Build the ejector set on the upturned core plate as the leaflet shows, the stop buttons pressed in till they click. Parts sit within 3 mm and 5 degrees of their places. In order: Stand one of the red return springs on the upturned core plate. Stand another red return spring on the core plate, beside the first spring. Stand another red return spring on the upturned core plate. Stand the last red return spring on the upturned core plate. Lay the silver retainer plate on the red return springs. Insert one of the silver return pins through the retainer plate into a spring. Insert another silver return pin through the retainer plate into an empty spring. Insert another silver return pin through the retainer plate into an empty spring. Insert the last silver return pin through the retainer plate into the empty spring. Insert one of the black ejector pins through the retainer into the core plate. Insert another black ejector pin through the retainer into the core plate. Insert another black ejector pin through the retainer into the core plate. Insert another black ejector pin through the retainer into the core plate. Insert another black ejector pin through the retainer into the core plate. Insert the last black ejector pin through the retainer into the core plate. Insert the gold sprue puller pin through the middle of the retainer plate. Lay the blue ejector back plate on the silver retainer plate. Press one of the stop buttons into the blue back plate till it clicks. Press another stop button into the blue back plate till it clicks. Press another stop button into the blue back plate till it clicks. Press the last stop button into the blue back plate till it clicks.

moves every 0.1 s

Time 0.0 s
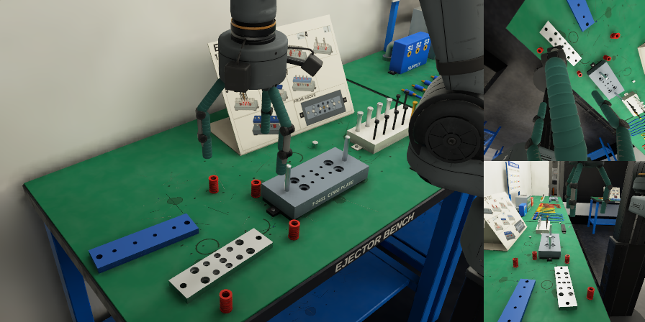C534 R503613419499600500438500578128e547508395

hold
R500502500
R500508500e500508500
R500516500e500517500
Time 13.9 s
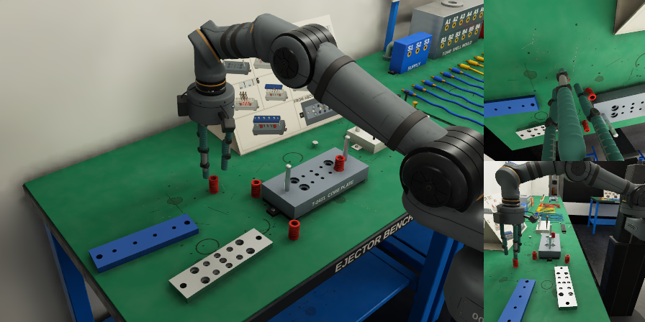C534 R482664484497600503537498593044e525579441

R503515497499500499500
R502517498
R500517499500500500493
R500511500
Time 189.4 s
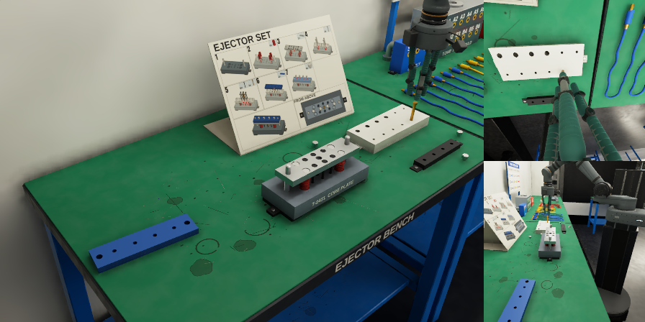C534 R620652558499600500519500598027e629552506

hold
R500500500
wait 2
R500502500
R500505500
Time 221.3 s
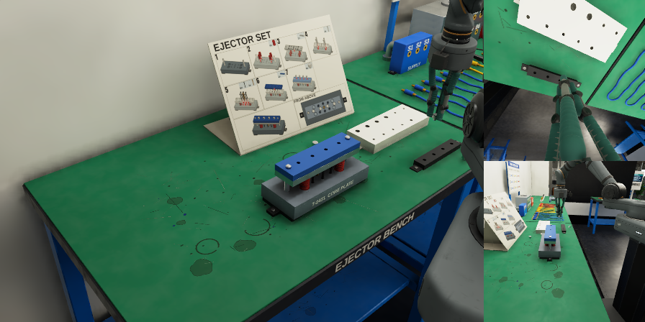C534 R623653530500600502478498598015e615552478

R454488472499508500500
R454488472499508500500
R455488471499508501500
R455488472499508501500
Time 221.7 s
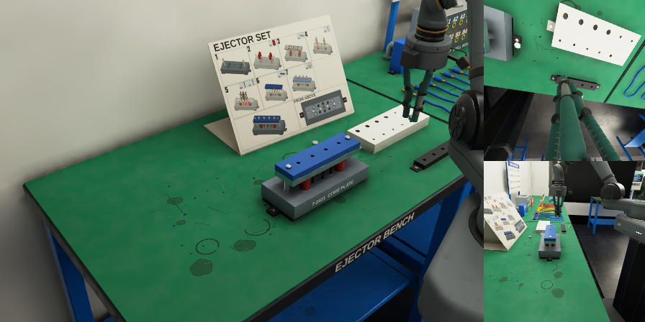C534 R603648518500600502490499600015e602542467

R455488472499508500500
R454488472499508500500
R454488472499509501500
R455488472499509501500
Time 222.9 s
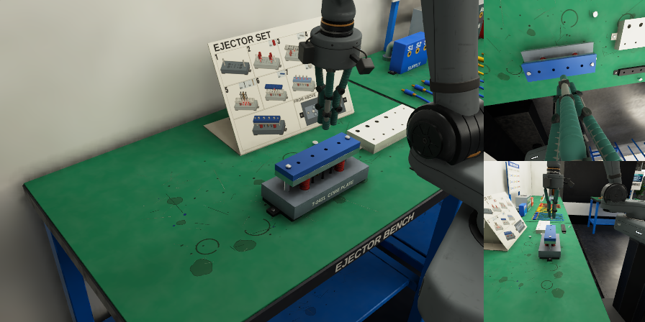C534 R543633482500600500528499596015e571533437

R465511478500507501500
R474523484499505501500
R484530491
R493530496500501501500
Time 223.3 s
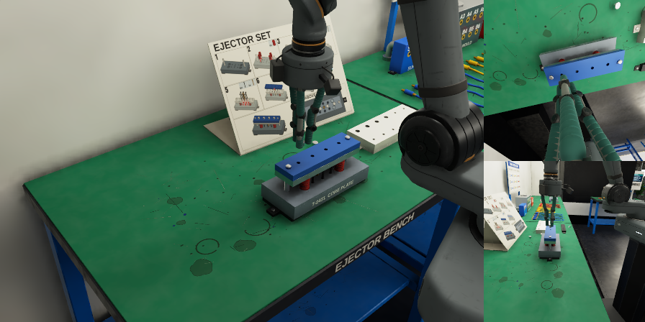C534 R531641475500600499536500593015e562535437

R499521499
R500510500
R501504500
hold
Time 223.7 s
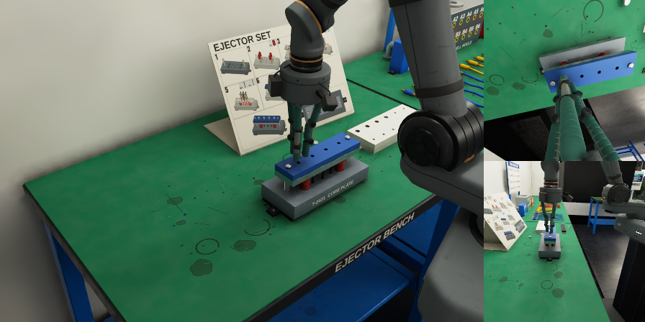C534 R530648474500600500536500593015e559536439

hold
hold
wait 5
R500502499
R500503499
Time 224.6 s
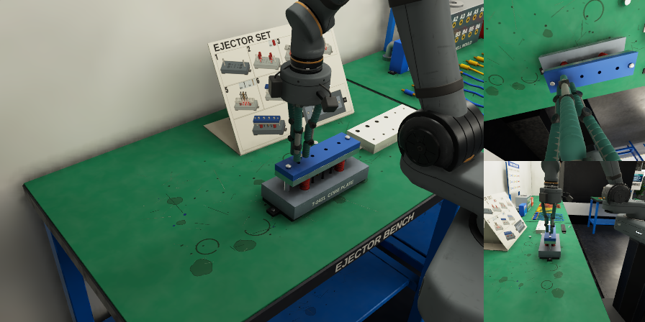C534 R530648474500600500536500593015e559536439

R500503500
R500503500
R500503500
R500504500
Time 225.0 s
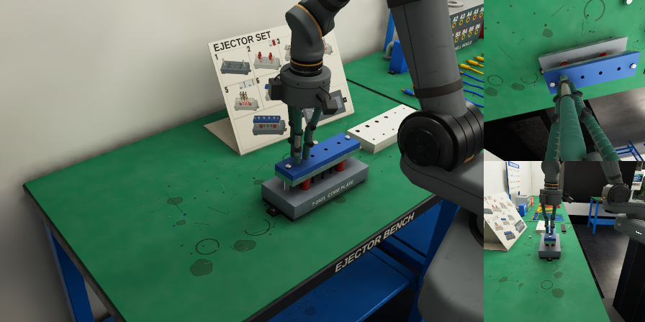C534 R530649474500600500536500593015e559537440

hold
R500502500
hold
hold
R500502500
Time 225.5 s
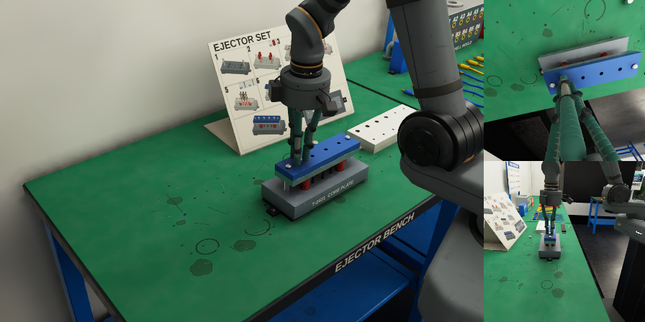C534 R530650474500600500536500593015e558537440

R500504500
R500505500
R500507500
hold
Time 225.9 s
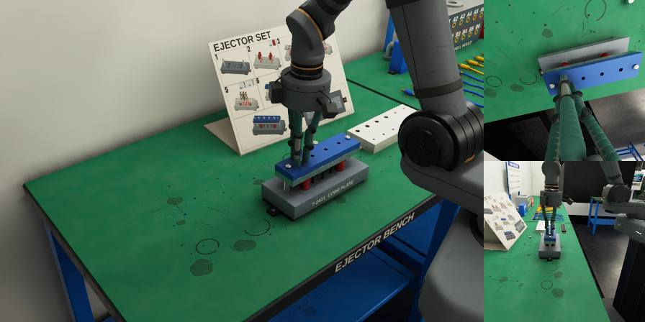C534 R530651474499600500536500593015e558537440

hold
R500503500
R500501500
R500499500
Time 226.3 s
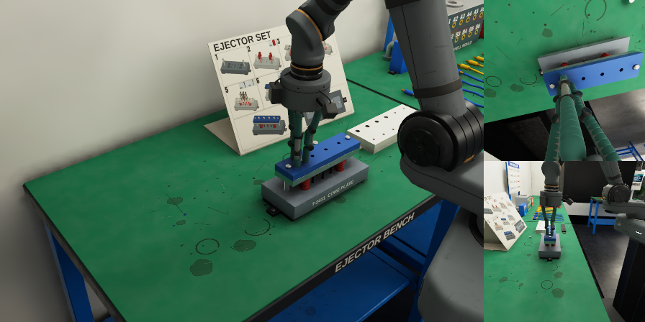C534 R530651474499600500536500593015e558537440

R500498500
R500497500
hold
hold
R500498500500500500510
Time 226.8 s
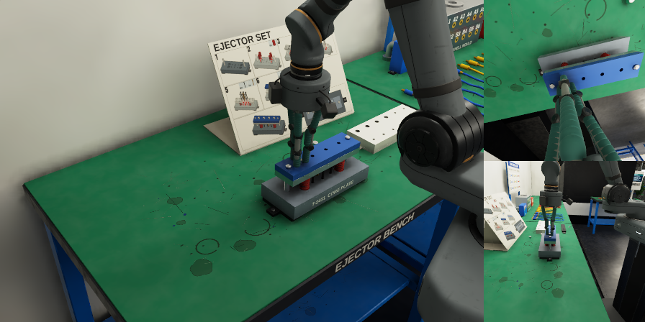C534 R530651474500600500536500593015e558537440

R500498500500500500507
R500499500
hold
hold
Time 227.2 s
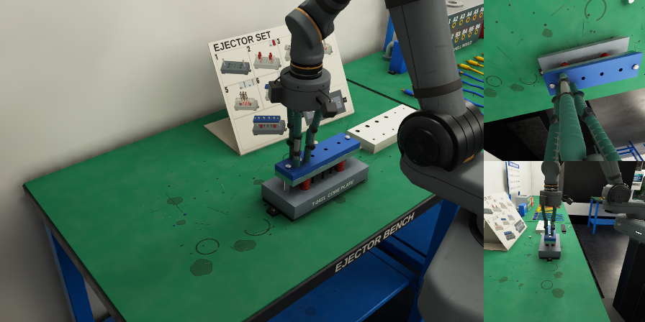C534 R530651474500600500536500593022e558537440

hold
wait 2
R500498500
R501494500
R505488502
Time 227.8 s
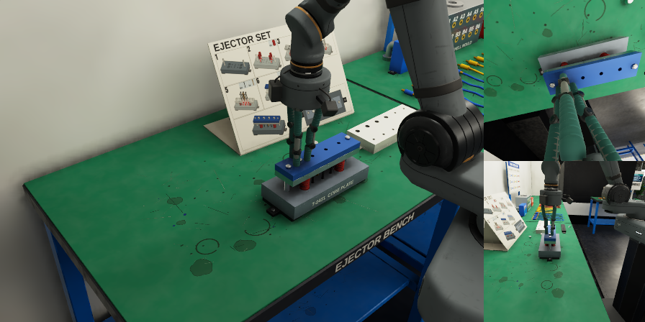C534 R531650474500600500536500593022e559537440

R512484505500500500512
R526487511
R539494516
R546500518
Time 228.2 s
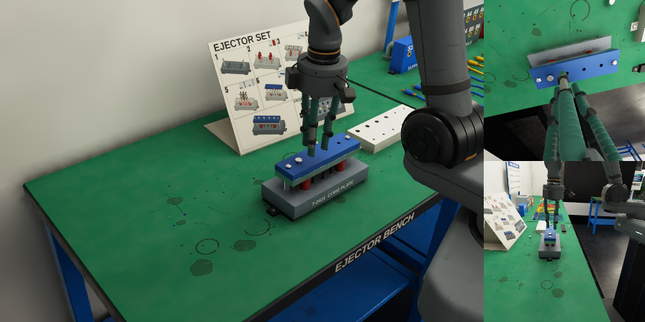C534 R541644478499600500536500593034e567534439

R549504519
R550507519
R550507520
R550507520
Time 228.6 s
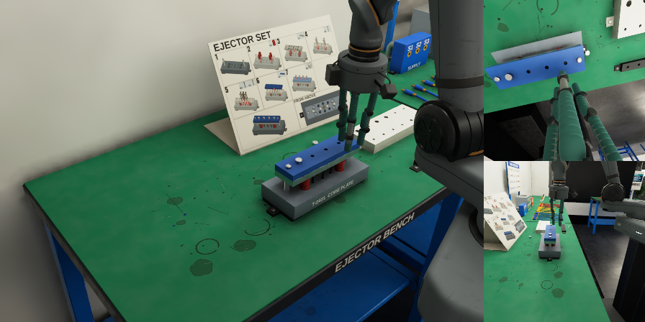C534 R563647487499600500536500593034e579534445

R550507520
R550507520
R550506520
R550506519
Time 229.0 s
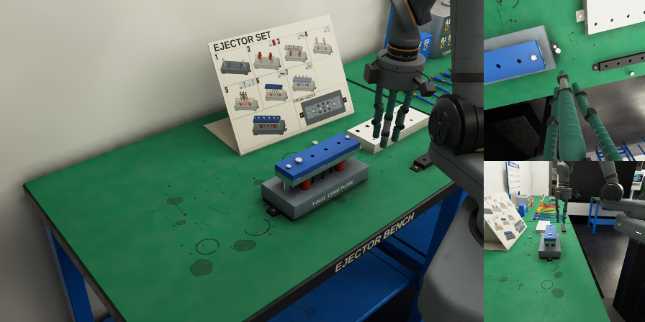C534 R585650495499600500536500593034e591535453

R549507519
R549507520
R550507520
R550507520
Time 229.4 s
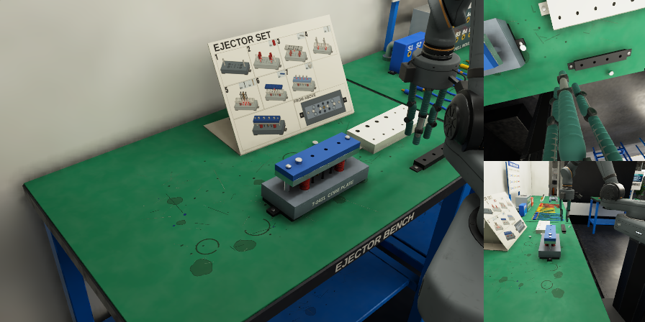C534 R604653502499600500536500593034e604539461

R550507520
R550507520
R549508520
R547512519
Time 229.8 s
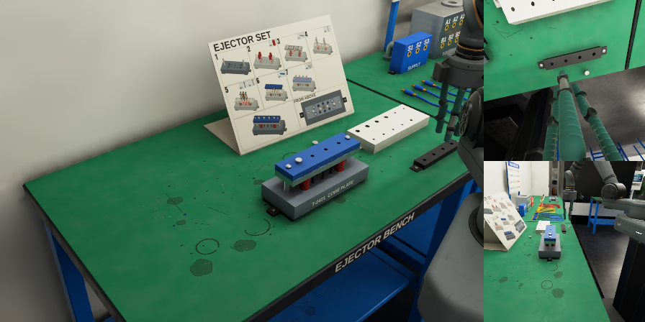C534 R629656512499600500536500593034e618544469

R543516517
R533520513
R521522509
R509517504501501499500
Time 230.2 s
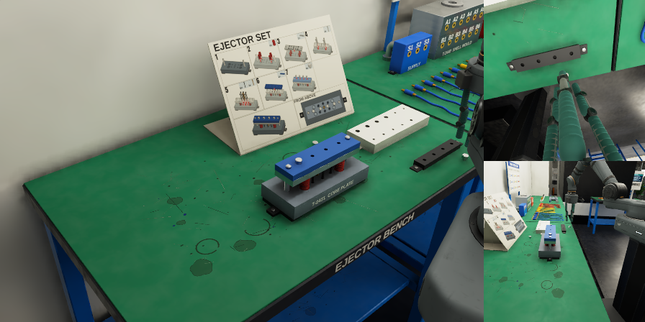C534 R644665518499600500536501593034e629553476

R502509501
R499503500
hold
hold
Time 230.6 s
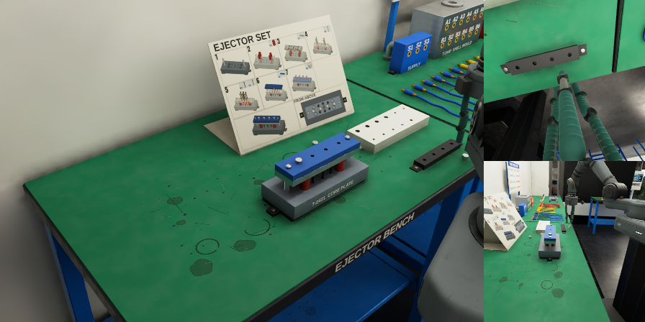C534 R645667518500600500537500593034e630554477

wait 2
R500501500
R500504500
R500510500
R501515499
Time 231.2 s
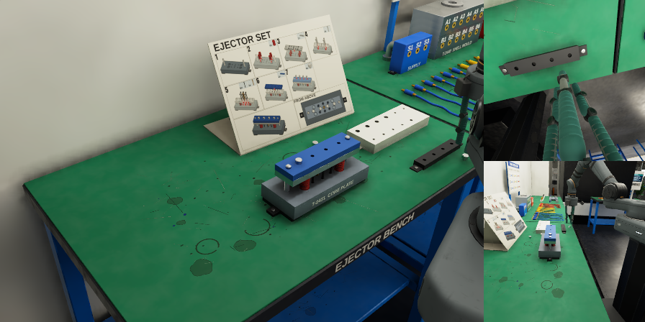C534 R645669518500600500537500593034e630555478

R501517499
R500515500500500500496
R499510500
R500504500500500500474
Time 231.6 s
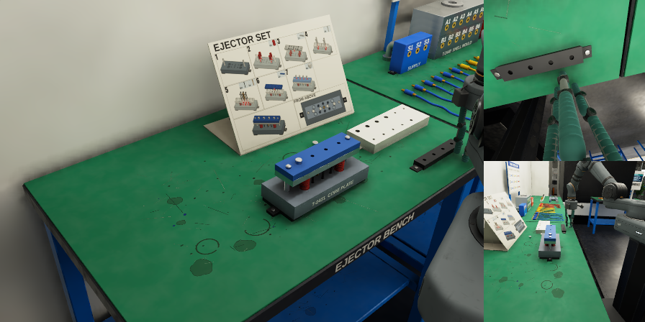C534 R645676518500600500537500593030e631558480

R500502500
hold
hold
R500500500
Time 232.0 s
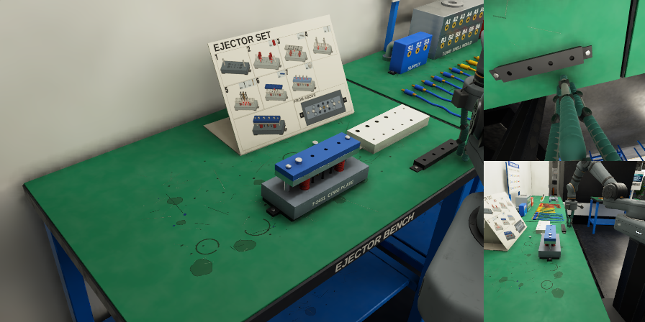C534 R645676518500600500537500593015e631559481

hold
hold
hold
R500497500
R500492500
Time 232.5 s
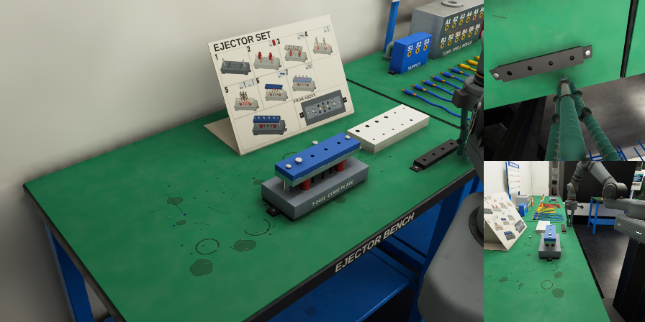C534 R645676518500600500537500593015e631558480

R498482499
R495471498
R485464494
R474464490
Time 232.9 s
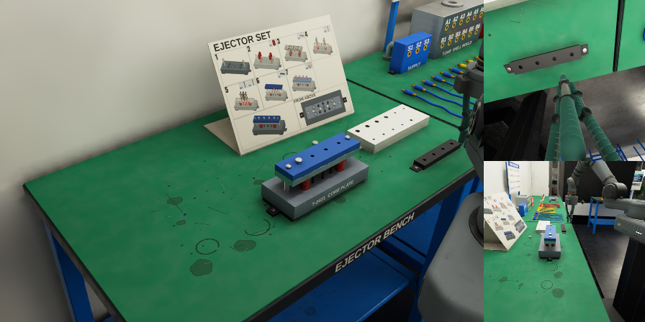C534 R642664516500600501537499593015e627551475

R462471487
R453478484
R449483482
R449485481
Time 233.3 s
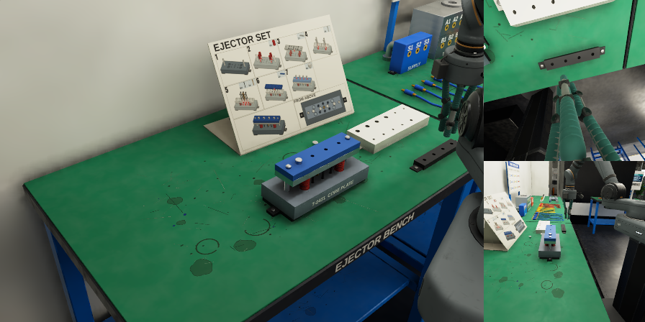C534 R626654511500600501537499593015e614542465

R449486481
R448487481
R448487481
R449487482
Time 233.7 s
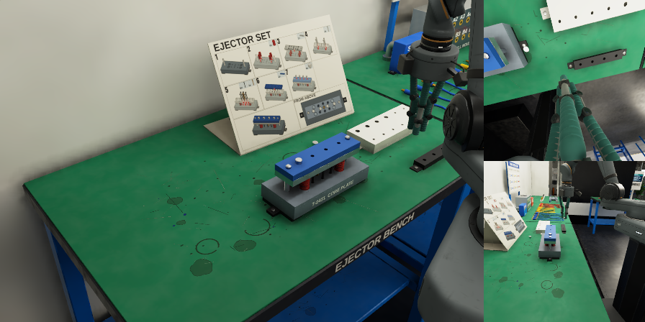C534 R600647502500600500537500593015e599536456

R449486482
R449486481
R449487482
R449487482
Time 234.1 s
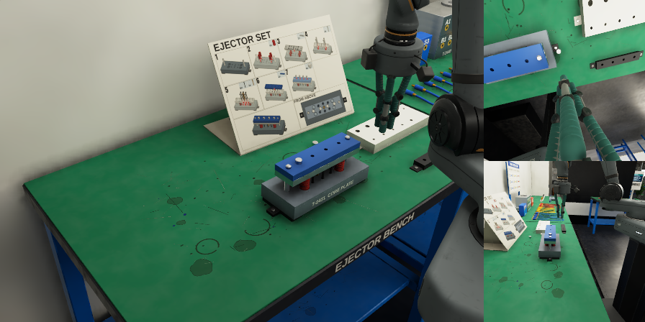C534 R578641494500600500537500593015e587534447

R449487482
R449487482
R449489482
R450494483
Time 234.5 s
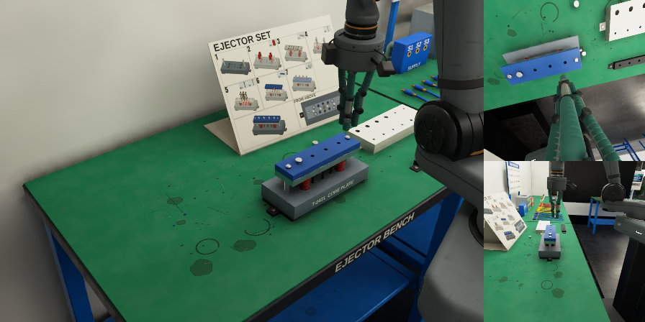C534 R555635486500600500537500593015e577533440

R457505485
R465516488
R478525493501499501500
R490528496
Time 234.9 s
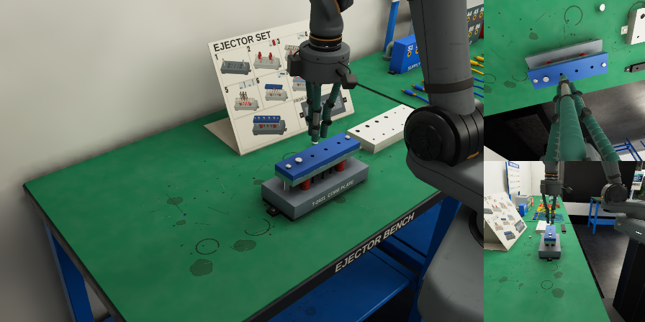C534 R540642481501600500536500593015e567535441

R498521498
R500511500
hold
hold
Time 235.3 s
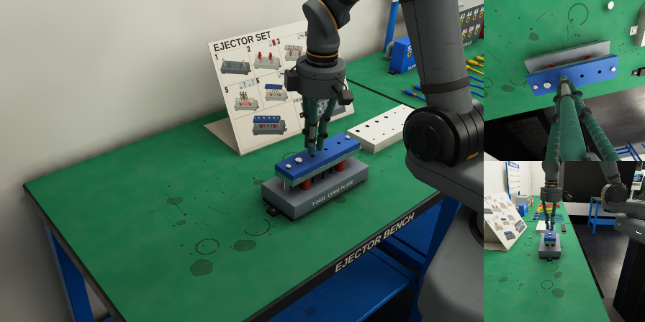C534 R539648481500600500536500593015e564536443

hold
R501500500
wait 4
R500501500
R500502500
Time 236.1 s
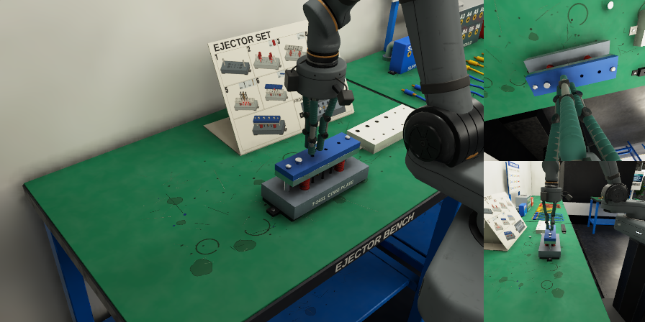C534 R539648481500600500536500593015e565536443

R500503500
R500503500
R500503500
R500503500
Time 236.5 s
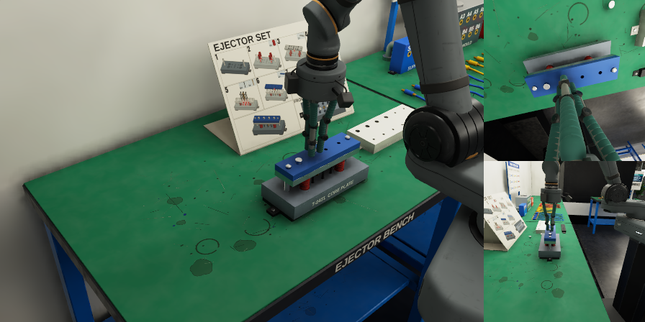C534 R539649481500600500536500593015e564537444

R500503500
R500503500
hold
hold
hold
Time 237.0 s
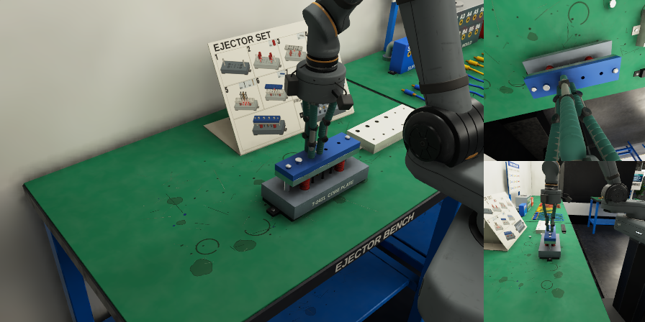C534 R539650481500600500536500593015e564537444

R500502500
R500504500
R500506500
R500506500
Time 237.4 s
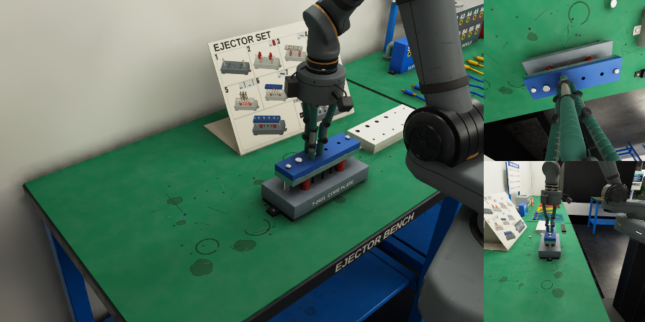C534 R539651481499600501536500593015e563537445

R500506500
R500505500
R500503500
R500501500
R500499500
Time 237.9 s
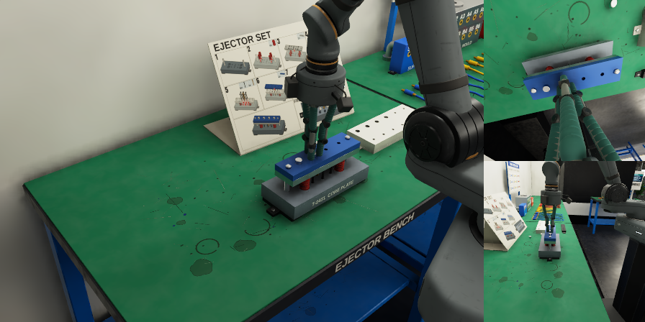C534 R539651481500600500536500593015e563537445

R500497500
hold
hold
R500498500500500500510
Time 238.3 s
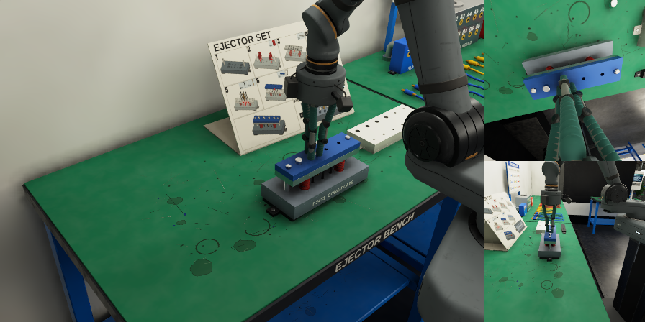C534 R539651481500600500536500593015e563537445

R500498500500500500507
hold
hold
hold
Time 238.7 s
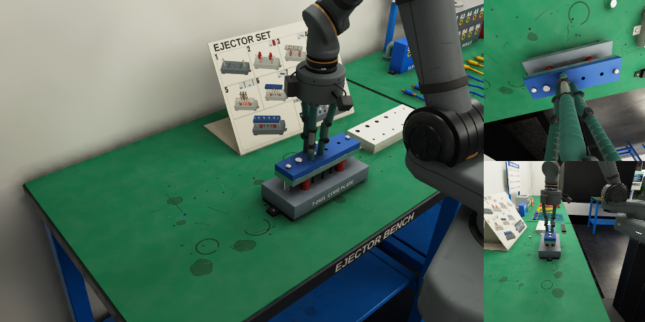C534 R539651481500600500536500593022e563537445

R500498500
R501495500
R504491502500498500500
R508489506500496500503
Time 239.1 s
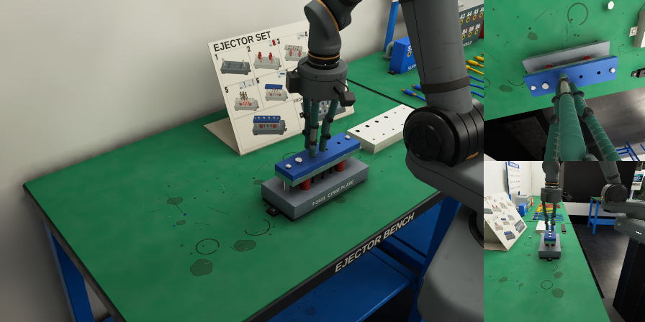C534 R540648482500600500534500594022e565536444

R518490513500493500500
R528493519499489500500
R534497524499486500500
R537500527500484500500
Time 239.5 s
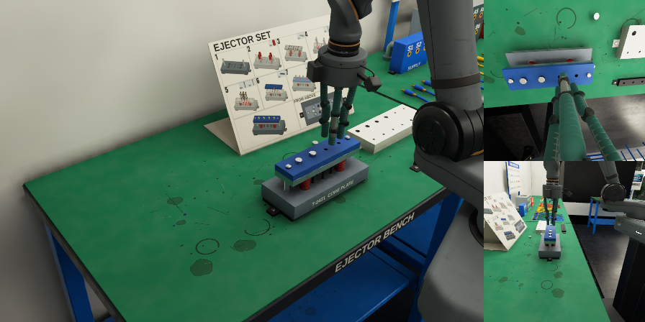C534 R553645490499600500517500599025e572536447

R538501527500483499500
R538503527500483499500
R535508525500485500500
R530515522500487500500
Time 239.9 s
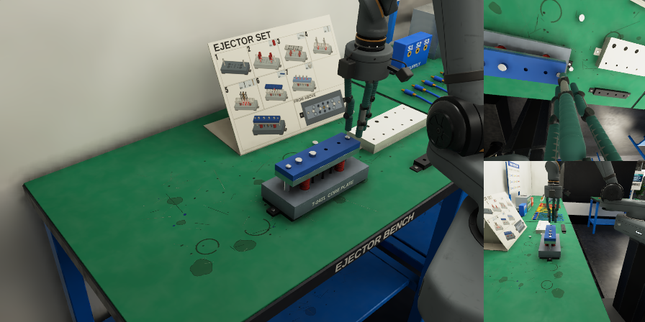C534 R569648502499600499493501600025e582538456

R521525515501491500500
R512533509501494500500
R505534504
R502529501
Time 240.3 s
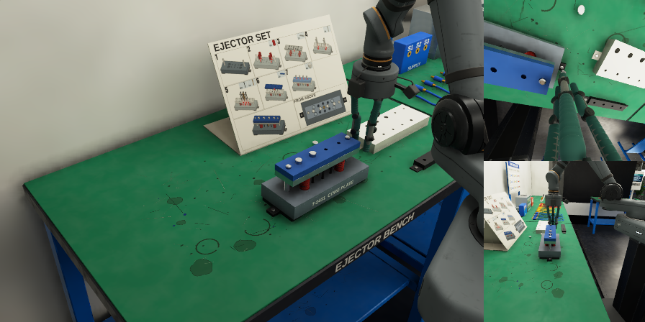C534 R574662505500600499485501599025e584544466

R500518500
R500508500
R500503499
hold
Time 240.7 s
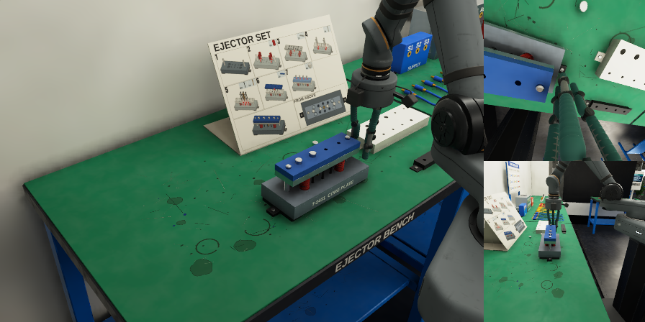C534 R574665505500600500485500599025e583546469

R499500500
hold
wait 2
R500501501
R500502502
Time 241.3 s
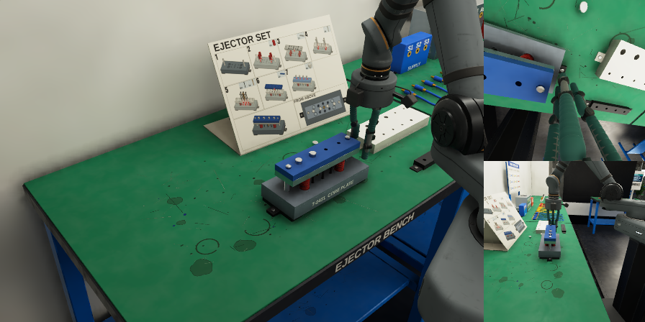C534 R574666505500600500485500599025e583546469

R499504503
R499505502
R500506500
R500505500
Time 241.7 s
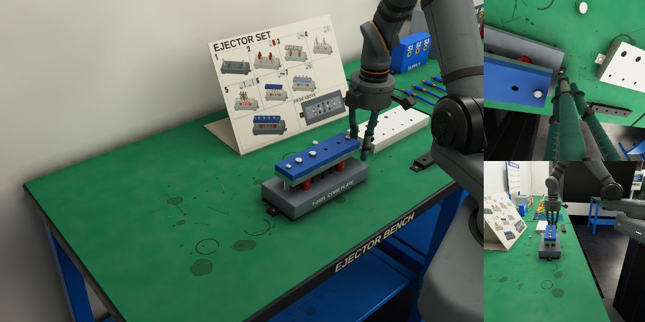C534 R573668506500600500485500599025e583547471

R500505500
R500506500
R500506500
R500506500
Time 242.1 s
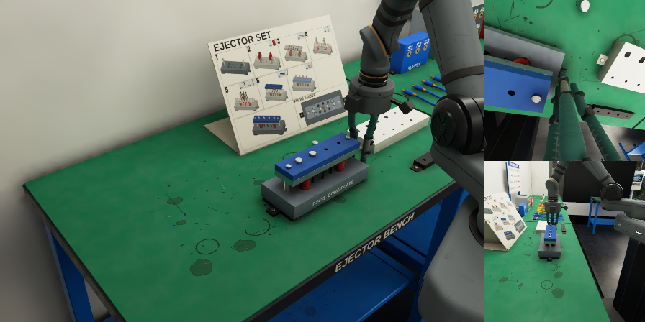C534 R573670506500600500485500599025e582549472

R500505500
R500505500
R500506500
R500506499
